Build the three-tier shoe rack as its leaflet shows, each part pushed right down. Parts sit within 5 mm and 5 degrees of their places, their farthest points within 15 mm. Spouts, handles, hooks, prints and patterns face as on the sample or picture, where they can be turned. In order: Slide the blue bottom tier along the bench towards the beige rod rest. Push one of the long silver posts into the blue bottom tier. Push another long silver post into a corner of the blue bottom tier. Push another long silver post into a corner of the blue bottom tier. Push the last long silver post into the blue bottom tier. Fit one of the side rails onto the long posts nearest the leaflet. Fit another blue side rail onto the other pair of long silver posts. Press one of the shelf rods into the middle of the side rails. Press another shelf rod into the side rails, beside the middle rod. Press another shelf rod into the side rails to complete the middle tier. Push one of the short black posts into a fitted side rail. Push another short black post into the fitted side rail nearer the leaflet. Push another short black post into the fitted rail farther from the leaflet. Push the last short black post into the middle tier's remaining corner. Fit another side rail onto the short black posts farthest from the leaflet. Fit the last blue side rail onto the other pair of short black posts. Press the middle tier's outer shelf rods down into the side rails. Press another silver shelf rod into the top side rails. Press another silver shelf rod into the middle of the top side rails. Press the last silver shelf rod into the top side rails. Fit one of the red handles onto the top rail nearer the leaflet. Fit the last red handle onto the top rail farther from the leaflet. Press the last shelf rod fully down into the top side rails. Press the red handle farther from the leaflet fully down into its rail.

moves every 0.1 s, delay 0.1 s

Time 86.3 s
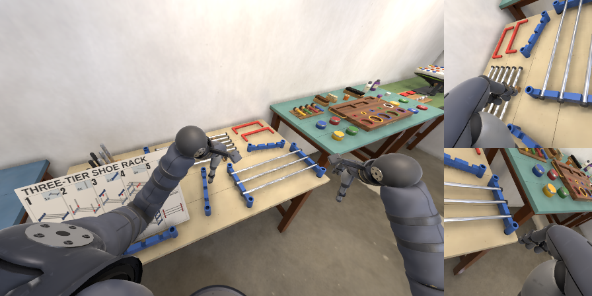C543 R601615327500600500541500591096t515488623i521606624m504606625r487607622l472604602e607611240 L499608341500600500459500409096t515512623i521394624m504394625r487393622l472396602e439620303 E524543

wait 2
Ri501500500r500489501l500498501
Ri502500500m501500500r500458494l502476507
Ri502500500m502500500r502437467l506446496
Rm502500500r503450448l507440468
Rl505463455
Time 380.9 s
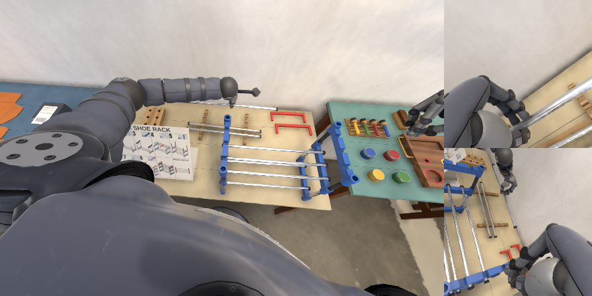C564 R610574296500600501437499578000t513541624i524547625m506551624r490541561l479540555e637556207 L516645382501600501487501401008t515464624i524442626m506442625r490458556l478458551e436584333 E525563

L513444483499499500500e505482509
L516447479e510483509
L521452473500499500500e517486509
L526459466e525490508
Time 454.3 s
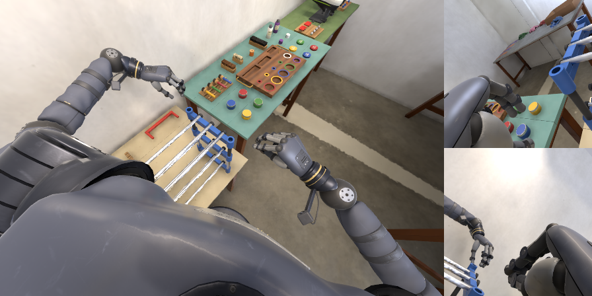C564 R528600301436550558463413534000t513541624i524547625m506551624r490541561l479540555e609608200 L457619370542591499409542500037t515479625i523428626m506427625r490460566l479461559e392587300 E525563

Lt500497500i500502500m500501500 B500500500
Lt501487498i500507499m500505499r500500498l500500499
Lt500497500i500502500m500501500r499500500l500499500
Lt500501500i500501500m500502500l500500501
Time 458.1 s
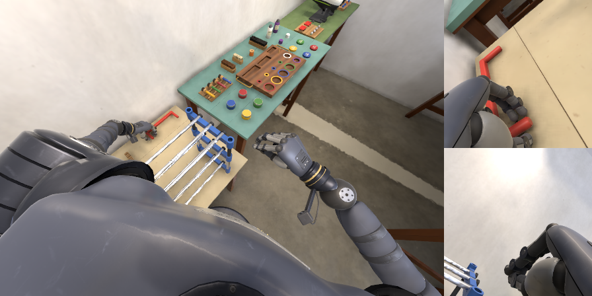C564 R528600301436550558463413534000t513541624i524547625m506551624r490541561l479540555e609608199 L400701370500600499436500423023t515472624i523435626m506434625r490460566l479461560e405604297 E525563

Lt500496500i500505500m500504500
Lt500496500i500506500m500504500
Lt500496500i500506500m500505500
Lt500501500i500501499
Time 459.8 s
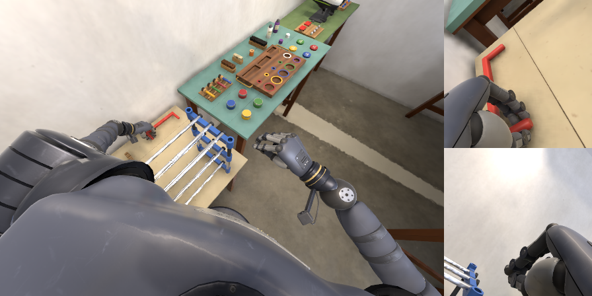C564 R528600301436550558463413534000t513541624i524547625m506551624r490541561l479540555e609608199 L400701369500600500436500423010t514467624i524442626m506441625r490459558l479460553e403604295 E525563

L507500472
L507500474
L508500475t504477491r500498499l500499500
L508500475
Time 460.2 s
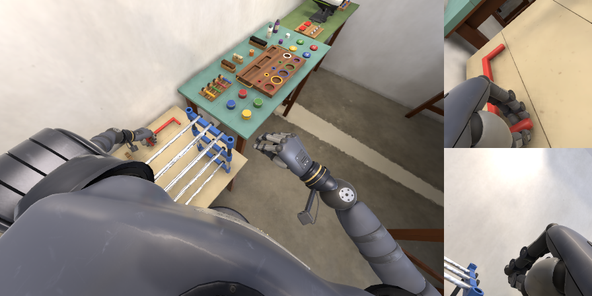C564 R528600301436550558463413534000t513541624i524547625m506551624r490541561l479540555e609608200 L403701358500600500436500423010t515467624i524442626m506441625r490458556l478459551e395601282 E525563

L507500474e487490481
L506500474
L507500475
L507500476
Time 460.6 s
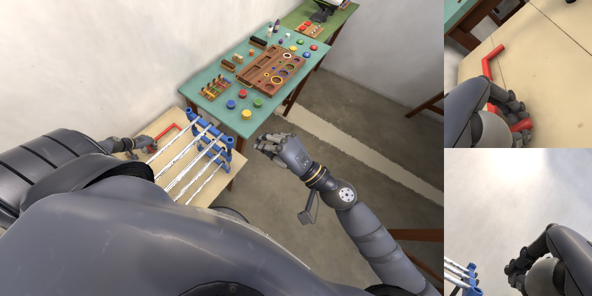C564 R528600301436550558463413534000t513541624i524547625m506551624r490541561l479540555e609608199 L406701347500600500436499423010t515467624i524442626m506441625r490457556l478458551e389598273 E525563

L507500475
L507500475
L507499475
L507499476
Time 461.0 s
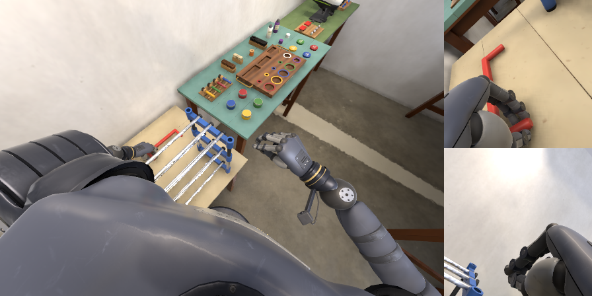C564 R528600301436550558463413534000t513541624i524547625m506551624r490541561l479540555e609608199 L409701336500600499436500423010t515467624i524442626m506441625r490457556l478458551e386595265 E525563

L506500477
Ri501503500 L504500486
Li497514494
L500500500
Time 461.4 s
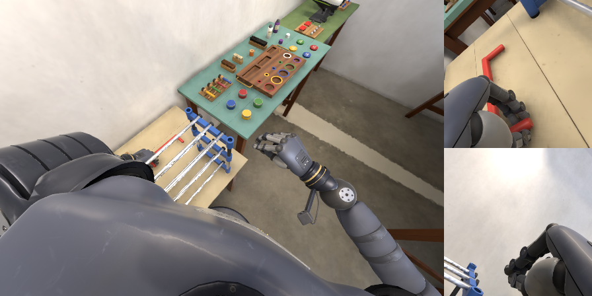C564 R528600301436550558463413534000t513541624i524547625m506551624r490541561l479540555e609608200 L412700327500600500436500423010t515467624i524442626m506441625r490457556l478458551e385593259 E525563

hold
Lt503482494i498511496m500507497
Lt501494498i499504499m500502499
Lt500501500i500499500m500499500
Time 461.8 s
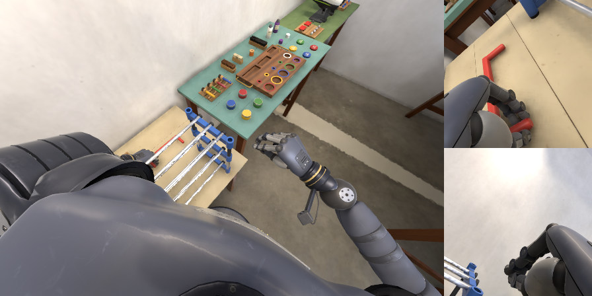C564 R528600301436550558463413534000t513541624i524547625m506551624r490541561l479540555e609608200 L412700327500600499436500423011t515468625i525442626m506441625r490457556l478458551e385593259 E525563

Lt500502500i500498500m500498500
Lt500503500i500497500m500497500
Lt500503500i500496500m500496500
Lt500507500i499490500m500492500r500502504l501502503
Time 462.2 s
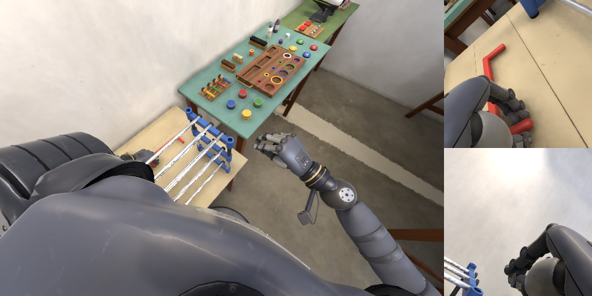C564 R528600301436550558463413534000t513541624i524547625m506551624r490541561l479540555e609608199 L412700327500600499436500423018t515471625i525439626m506437625r490457556l478458551e385593259 E525563

Lt500505500l500501503
Li499495500r500502507l500501504
Lr500500504l500501502
Lr500500504l500500502
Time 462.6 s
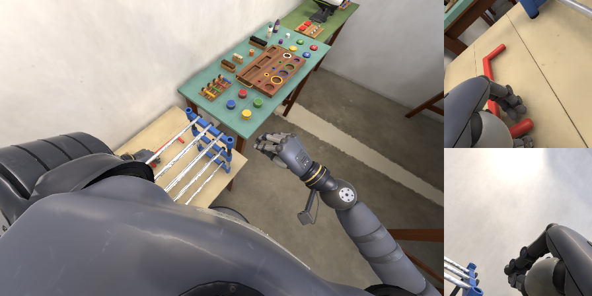C564 R528600301436550558463413534000t513541624i524547625m506551624r490541561l479540555e609608199 L412700327500600499436500423030t515476625i523431626m506431625r490459562l478460555e385593259 E525563

Lr500500502l501502503
L500498500r500500502
L500486500r500500502l501501503
L501473501e482470508
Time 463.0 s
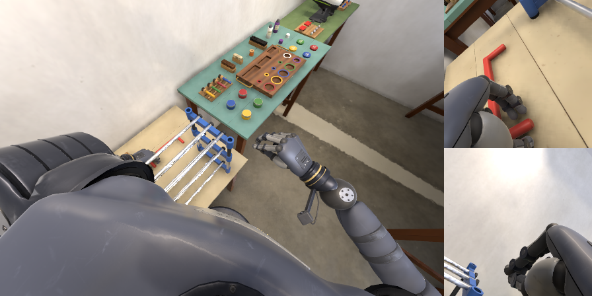C564 R528600301436550558463413534000t513541624i524547625m506551624r490541561l479540555e609608199 L412699327500600499436500423030t515476625i523431626m506431625r490459565l479461558e384593259 E525563

L505468505500503500500r500501501e481465516
L511468511500507500500
L522467521500512500500
L531465530500517500500
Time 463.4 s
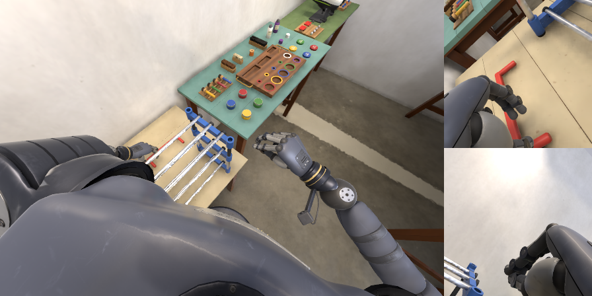C564 R528600301436550558463413534000t513541624i524547625m506551624r490541561l479540555e609608200 L415685330500600500431500428030t515476625i523431626m506431625r490460566l479461560e377579266 E525563

L535464534500520500500
Ri500502500 L536463535499520500500e505478546
L537462535499520500500e508485540
L536461535500520499500e509498527
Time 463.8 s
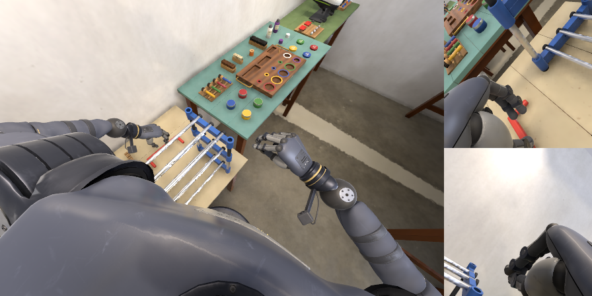C564 R528600301436550558463413534000t513541624i523547625m506551624r490541561l479540555e609608199 L430670345499600500413499451030t515476625i523431626m506431625r490460566l479461560e377568285 E525563

L536461535500520499500
Ri501502500 L536462535500520499500
L535463535500520500500
L534465533500519500500
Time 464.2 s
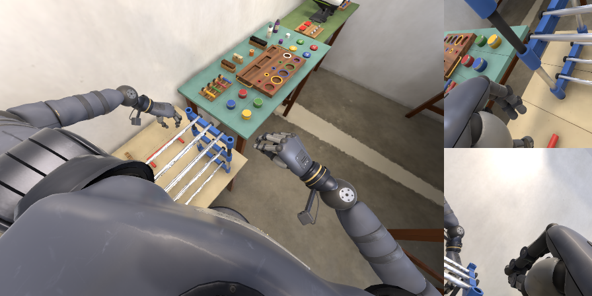C564 R528600301436550558463413534000t513541624i524547625m506551624r490541561l479540555e609608200 L448651361499600499401499483030t515476625i523431626m506431625r490460566l479461560e385575298 E525563

L528470528500516499500
L521477520500511499500
L511487510500506500500
hold
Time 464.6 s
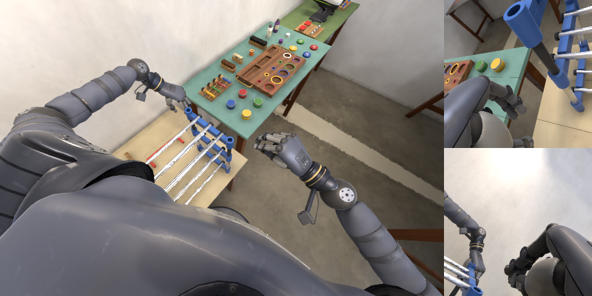C564 R528600301436550558463413534000t513541624i524547625m506551624r490541561l479540555e609608199 L457642370499600499400499501030t515476625i523431626m506431625r490460566l479461560e394582307 E525563

L500499500
hold
L500500500
R500505500e500505500 L500505500e499503500
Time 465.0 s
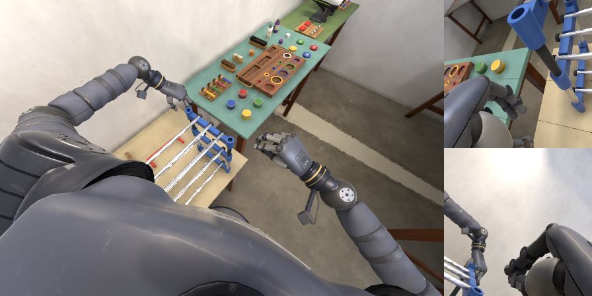C564 R528600301436550558463413534000t513541624i524547625m506551624r490541561l479540555e609608200 L457641370500600499400500501030t515476625i523431626m506431625r490460566l479461560e395582307 E525563

R500513500e500513500 L500512500e499511500
R500520500e499520499 L500520500e500519500
R500524500e496524498 L500525500e501523500
R500525500e496524497 L500526500e501524500
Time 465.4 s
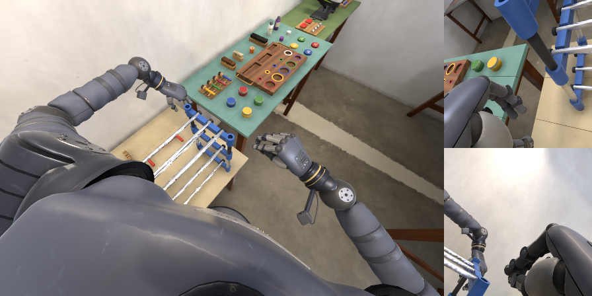C564 R528601301436550558463413534000t513541624i524547625m506551624r490541561l479540555e609607199 L457642370500600499400500501030t515476625i523431626m506431625r490460566l479461560e394581307 E525563

R500522500e498522499 L500522500e500522500
R500520500e501520501 L500519500e500520500
R500515500e506516503 L501514500e498518500
R501507500e507509503 L501507500e498510500
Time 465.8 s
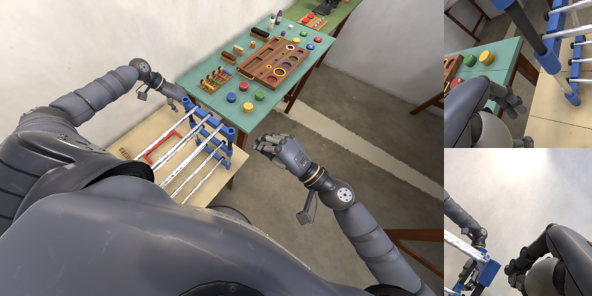C564 R528601301436550558463413534000t513541624i524547625m506551624r490541561l479540555e607608199 L457643370500600499400500501030t515476625i523431626m506431625r490460566l479461560e395582307 E525563

L500501500
hold
hold
hold
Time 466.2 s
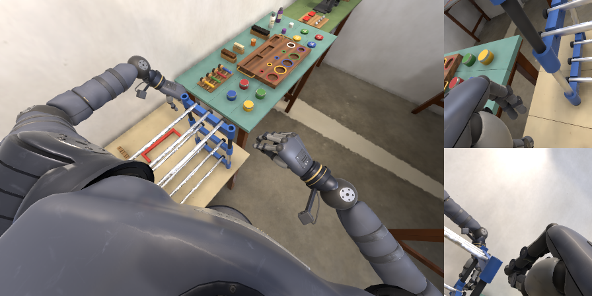C564 R528600301436550558463413534000t513541624i524547625m506551624r490541561l479540555e609608200 L457641370500600499400500501030t515476625i523431626m506431625r490460566l479461560e394582307 E525563

L491508496501505502500t500502500i500497500m500497501
L481515491501511503500t500503500
L471522486501516504500m500497500
R499500499 L464527483500519504500
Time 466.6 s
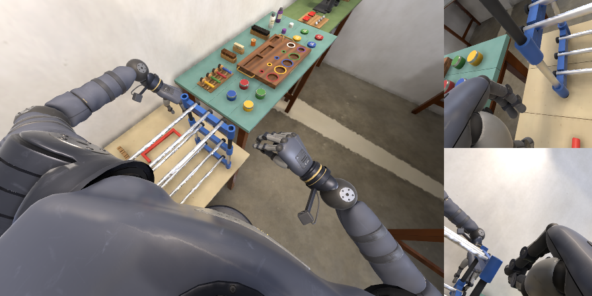C564 R528600301436550558463413534000t513541624i524547625m506551624r490541561l479540555e609608200 L452645368497600501401497512035t514478625i523428626m506428626r490460566l479461560e393582306 E525563

L461530481499522502500
L459531481499523501500
L459531481499524499500
L460530481498523498500
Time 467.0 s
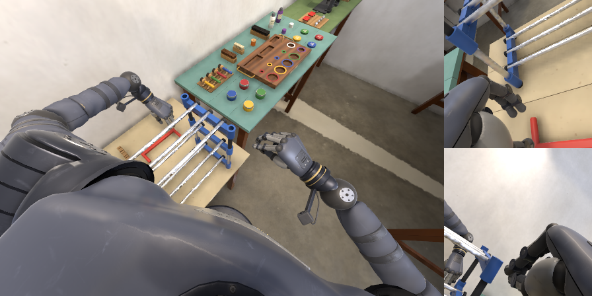C564 R528600301436550558463413534000t513541624i524547625m506551624r490541561l479540555e609608200 L434659360494600502410494543036t514479625i523428626m506427625r490460566l479461560e392582304 E525563

L466527485498520497500
L474523489499516496500
L485522493499510498500
L492521496
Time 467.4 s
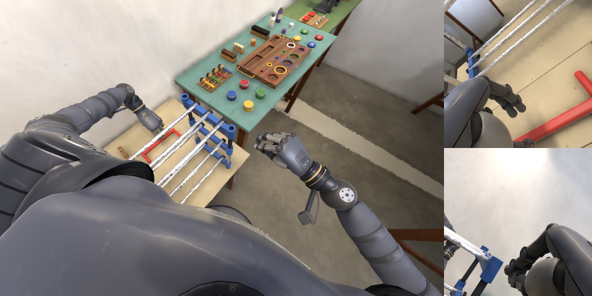C564 R528600301436550558463413534000t513541624i524547625m506551624r490541561l479540555e609608200 L420671354500600500426500567037t514479625i523428626m506427625r490460566l479461560e396588305 E525563

L497513499
hold
L500500500
hold
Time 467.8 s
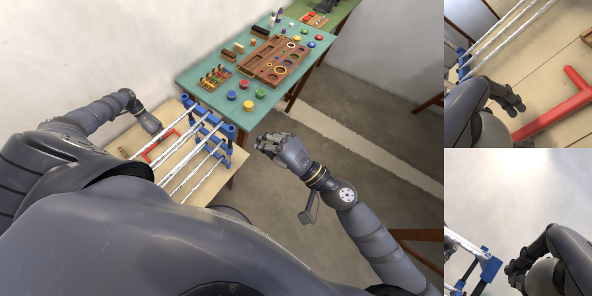C564 R528600301436550558463413534000t513541624i524547625m506551624r490541561l479540555e609608199 L419675353500600500426500567037t514479625i523428626m506427625r490460566l479461560e398590305 E525563

L500501499
L500507499
L501513498
L501514499501501499500
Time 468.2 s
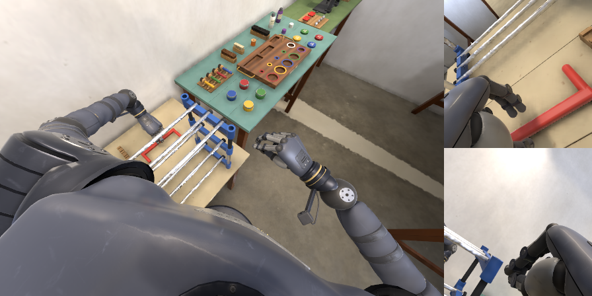C564 R528600301436550558463413534000t513541624i524547625m506551624r490541561l479540555e609608200 L419677353500600500426500567037t514479625i523428626m506427625r490460566l479461560e398591305 E525563

L500513499
L500511500500500500500
L501510500
L500506500
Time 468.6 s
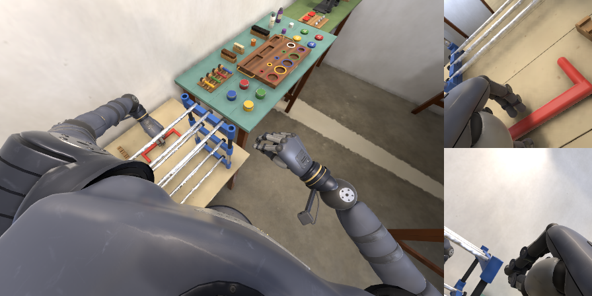C564 R528600301436550558463413534000t513541624i524547625m506551624r490541561l479540555e609608200 L420683353500600500426500568037t514479625i523428626m506427625r490460566l479461560e403594306 E525563

hold
R500500500
hold
Li501500499
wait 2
L500501500t501500500
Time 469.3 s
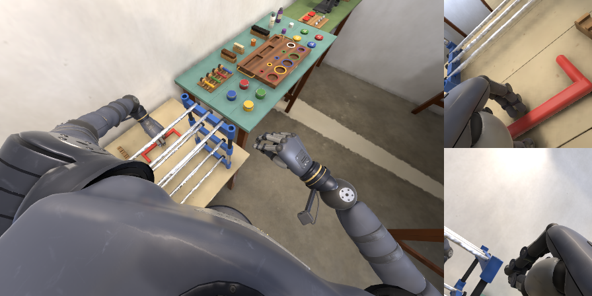C564 R528600301436550558463413534000t513541624i524547625m506551624r490541561l479540555e609608200 L420683353500600500426500568036t515479624i524428625m506427625r490460566l479461560e403595306 E525563

hold
Li499500501
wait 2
Lt500495500i500506500m500505500
hold
Lt500495500i500507500m500505500
Lt500495500i500507500m500505500
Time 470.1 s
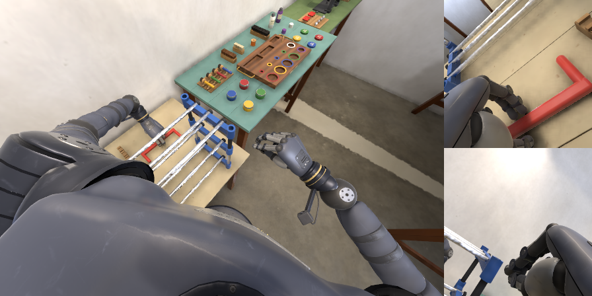C564 R528600301436550558463413534000t513541624i524547625m506551624r490541561l479540555e609608200 L420683353500600500426500568028t515475625i524432626m506432625r490460566l479461560e403595306 E525563

Lt500495500i500507500m500505500
Lt500495500i500508499m500505500
Lt500496500i500508499m500505500
Lt500495500i500505500m500505500
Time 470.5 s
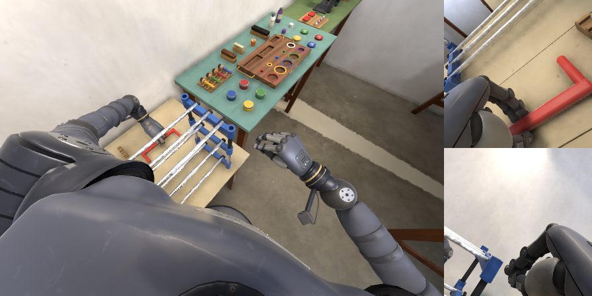C564 R528600301436550558463413534000t513541624i524547625m506551624r490541561l479540555e609608200 L420683353500600500426500568017t515470625i524439626m506438625r490460566l479461560e403595306 E525563

L499501500t500500499i499501500m500505500
Lt500493498i499505498m500503499
Lt502482494i498510496m499506496r500500497l500499498
Lt503471489i498514494m499510494l501500497
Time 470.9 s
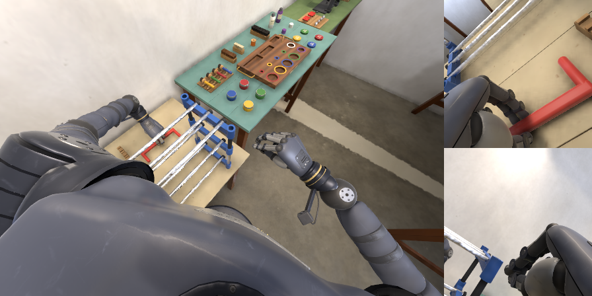C564 R528600301436550558463413534000t513541624i524547625m506551624r490541561l479540555e609608200 L419683353500600500426500568015t515470625i524441626m506441626r490460566l479461559e403595306 E525563

Lt503470488i497514494m499511494r500500497l501500497
Lr500500497l501500497
Lr500500497
Lr500500497l500500498
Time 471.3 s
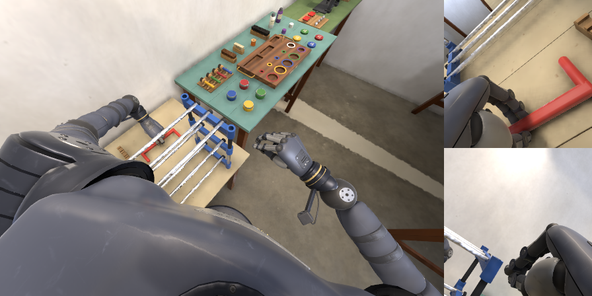C564 R528600301436550558463413534000t513541624i524547625m506551624r490541561l479540555e609608200 L419683353500600500426500568012t514468624i523441625m506441625r490460562l479461556e403595306 E525563

Lr500500497l500500498
R507498500499499499500 L501493500
R519495499498498496500 L501481500r500499498l500499498
R533491499497496494500 L501470500499498502500
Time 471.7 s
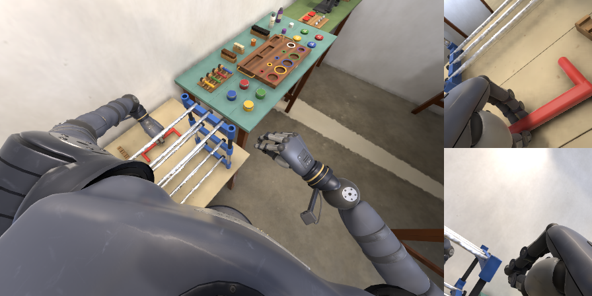C564 R531599301436552557462414535000t513541624i524547625m506551624r490541561l479540555e610607199 L420681353500600500426500568012t514468624i523441625m505440625r490460559l479461553e402594306 E525563

R544488498495494492500i501503500 L503463501498495506500
R551486498494493491500e529463498 L505456503496490510500i498515494m500512494r500499499l500499499e481472499
R554485499494493490500e526463499 L508449504494485514500
R555485500494493490500e521467500 L509445504495481517500
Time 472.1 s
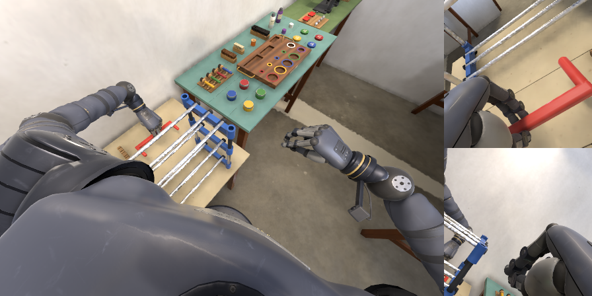C564 R550594300439563547448423537000t513541624i524547625m506551624r490541561l479540555e621595198 L421664353489599496420494559012t514468624i524441625m506440625r490459557l479459552e394585304 E525563

R554485499494493490500e517471502 L509444504497479517500r499499499l500499499
R554485498494493490500e514474505 L509444504499479516500
R554485498494493490500e511478509 L509446504500478516500
R554486499494492490500e509483513 L508447504501477515500
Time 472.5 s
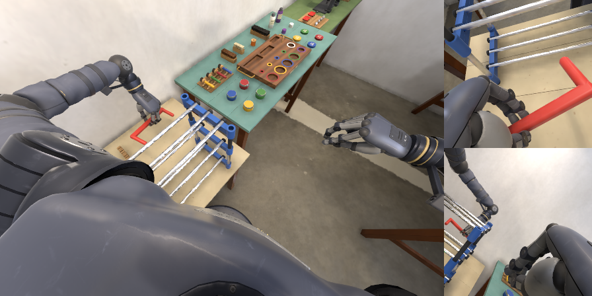C564 R574588299445576535434435537000t513541624i524547625m506551624r490541561l479540555e629581199 L424639355467593486410473534012t514468624i524441625m506440625r490458556l478458551e387571305 E525563

R554486499493492489500e508485518 L507448504503477513500
R552486499493493489500e507487521 L507450503505477512500
R549487498494493490500e506489522 L506451503506476511500
R542490498495494492500e504492522 L506451503507475509500
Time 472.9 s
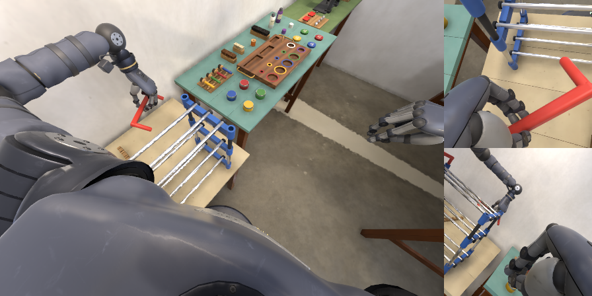C564 R598582297454586522421449534000t513541624i524547625m506551624r490541561l479540555e632575206 L427617356456587478411454500012t514468624i524441625m506440625r490458556l478458551e384559304 E525563

R533492500496495493500e503492519 L506452503508475508500
R521495500497497495500 L506454503509476506500
L505455503510476505500
L506459503511475503500
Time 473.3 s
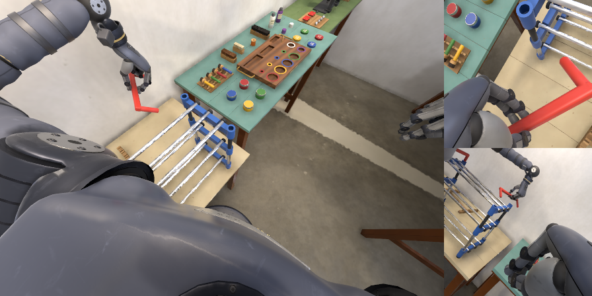C564 R611579296460591515415457532000t513541624i524547625m506551624r490541561l479540555e634571213 L429596357455585473423448462012t514468624i524441625m506440625r490458556l478458551e382551303 E525563

R499500500 L508467504511475501500
L517476507511476500500
L528484513512477499500
L534494517513477497500
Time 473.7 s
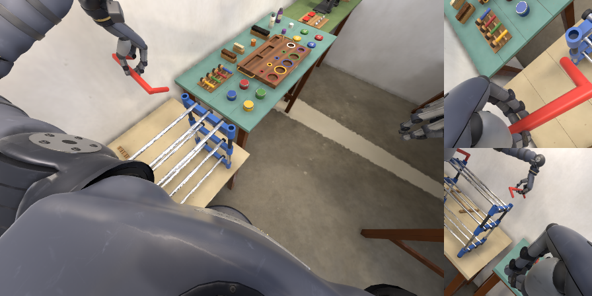C564 R611579297460591515415458532000t513541624i524547625m506551624r490541561l479540555e634571214 L435583360465590473444457429012t514468624i524441625m506440625r490458556l478458551e383550304 E525563

L533504516513477495500
L528514512513478494500t505472489r500499499
L522522509514479492500
L517528507514479491500
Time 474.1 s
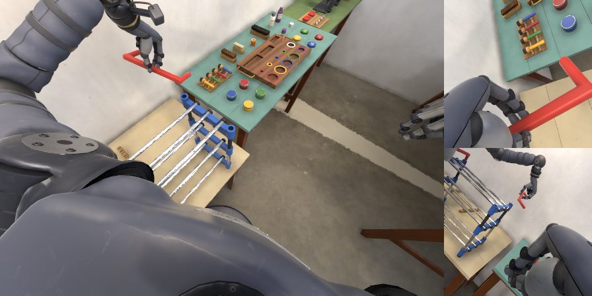C564 R611579297460591515415458532000t513541624i524547625m506551624r490541561l479540555e634571213 L449586366480596482470476408012t515468624i524441625m506440625r490458556l478458551e389561311 E525563

Ri500502500 L514531506513480490500
L511528504511484491500
L509522503509488492500
L506514502506492494500
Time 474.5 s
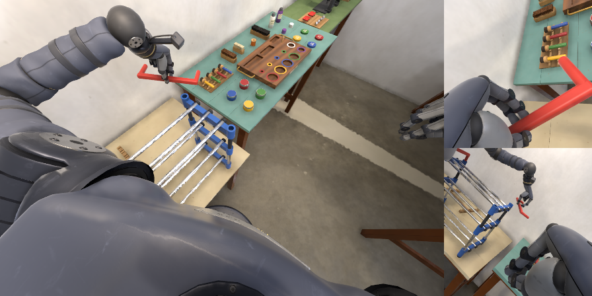C564 R611579297460591515415458532000t513541624i523547625m506551624r490541561l479540555e634571213 L456599369496600496494496400012t515468624i524441625m506440625r490457556l478458551e386563307 E525563

Ri501502500
hold
hold
hold
L500500499501500500500 B500500502
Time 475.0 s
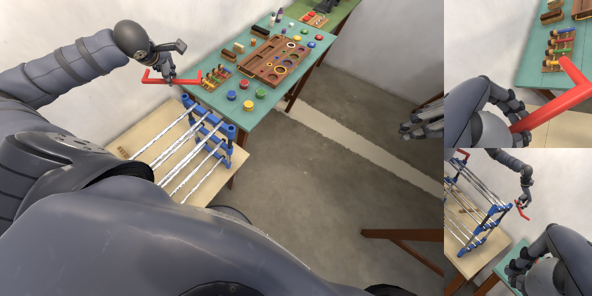C564 R611579297460591515415458532000t513541624i524547625m506551624r490541561l479540555e634571214 L457601370500600500499500400012t515468624i524441625m506440625r490457556l478458551e386564306 E525563

B500500509
L500500500500500500500 B500500519
R499500501 B500500530
L498500500 B500500539
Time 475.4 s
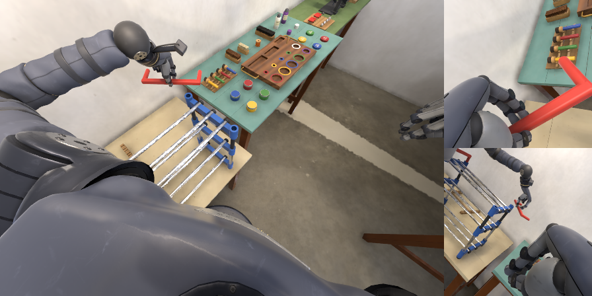C564 R611579297460591515415458532000t513541624i524547625m506551624r490541561l479540555e634571212 L457601370500600501499501400012t515468624i524441625m506440625r490457556l478458551e386563307 E525563

B500500548
B500500555
R499500500 B500500562
L499499500 B500500568
